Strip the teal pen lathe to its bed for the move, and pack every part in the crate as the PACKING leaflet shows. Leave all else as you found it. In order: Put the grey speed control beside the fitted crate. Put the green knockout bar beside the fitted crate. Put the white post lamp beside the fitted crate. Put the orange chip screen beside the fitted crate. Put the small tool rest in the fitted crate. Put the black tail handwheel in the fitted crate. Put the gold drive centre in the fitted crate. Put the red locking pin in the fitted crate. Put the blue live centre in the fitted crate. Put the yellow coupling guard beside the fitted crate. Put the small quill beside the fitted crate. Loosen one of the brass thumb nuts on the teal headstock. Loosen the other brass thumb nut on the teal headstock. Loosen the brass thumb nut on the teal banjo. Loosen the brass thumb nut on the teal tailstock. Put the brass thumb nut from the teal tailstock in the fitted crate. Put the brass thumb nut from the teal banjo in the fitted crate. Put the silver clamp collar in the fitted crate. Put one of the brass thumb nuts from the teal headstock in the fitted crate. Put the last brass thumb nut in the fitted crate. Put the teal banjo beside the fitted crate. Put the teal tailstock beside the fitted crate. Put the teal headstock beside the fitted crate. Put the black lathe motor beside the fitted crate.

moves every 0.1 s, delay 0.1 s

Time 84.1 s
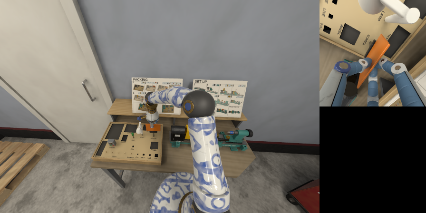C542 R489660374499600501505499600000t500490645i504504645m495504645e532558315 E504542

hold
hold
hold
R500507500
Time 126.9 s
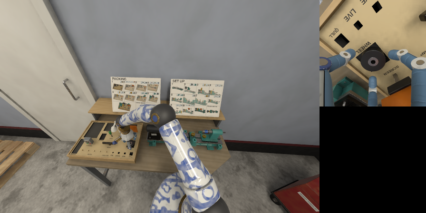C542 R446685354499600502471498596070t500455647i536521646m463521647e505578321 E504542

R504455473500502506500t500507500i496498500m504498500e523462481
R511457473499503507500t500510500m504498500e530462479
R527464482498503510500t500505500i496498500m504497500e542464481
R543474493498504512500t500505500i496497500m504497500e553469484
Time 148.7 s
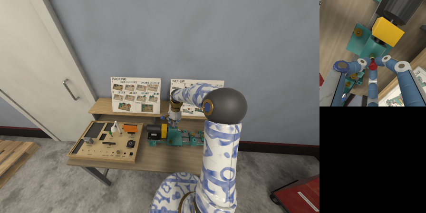C542 R526653370500600501506499600010t500488646i511506646m487508646e541548302 E504542

hold
R500499500
R500498500
R500497500
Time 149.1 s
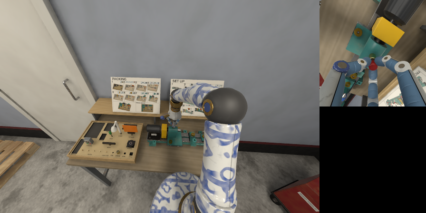C542 R526653370500600501506499600010t500488645i511506646m487508646e542548302 E504542

R500496500
R500492500
R500486499
R500483499
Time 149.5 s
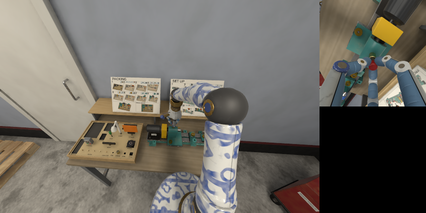C542 R526651370500600501506499600010t500488645i511506646m487508646e542547301 E504542

R500484500
R500490500
hold
hold
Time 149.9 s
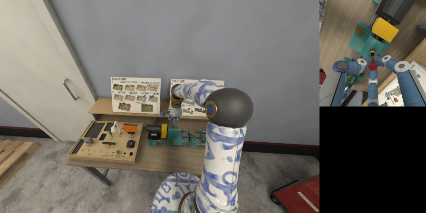C542 R526645370500600501506499600010t500488645i511506646m487508646e541546298 E504542

hold
hold
R495491498500499500500t500525483i467482470m533480470
R487484496500497500500t500520488i472485478m527483478
R471492492500495500500t500516491i476488483m523485483
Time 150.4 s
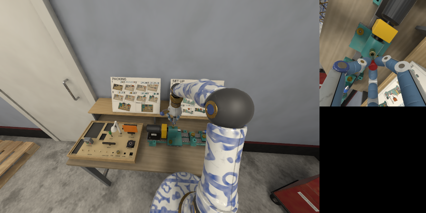C542 R524642369500600501505499600010t500488645i511506646m487508646e541546297 E504542

R456506488500494500500t500514492i479490486m520487486
R449515486500493500500t500512493i482491488m518489488
R447517485500493500500t500511495i484492490m517490490
R448518485500493500500t500511495i485493491m516491491
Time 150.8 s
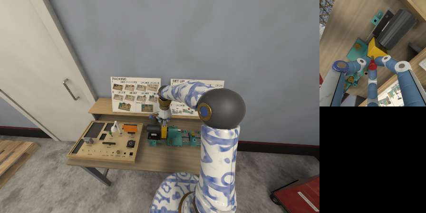C542 R506645364500600501495499600011t500487646i511506646m487507646e536545297 E504542

R448518485501493501500t500510495m515492491e484508510
R449517485501493501500t500510495i486494492
R449517485500493501500t500509496i487495493m514492492
R448517485500493500500m513492492
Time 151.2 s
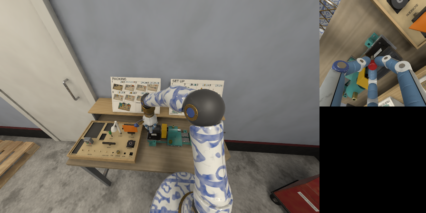C542 R484652358500600502485498599012t500486646i511506646m487508646e529549301 E504542

R448517485501493500500
R448517485501493501500
R448517485500493501500i488495493m513493493
R449517485500493501500
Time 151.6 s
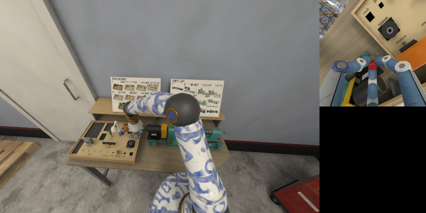C542 R462660352500600502475498597012t500486646i511506646m486507646e517555306 E504542

R448517485501493501500
R449517485501493500500
R449517485501493500500
R448517485500493501500
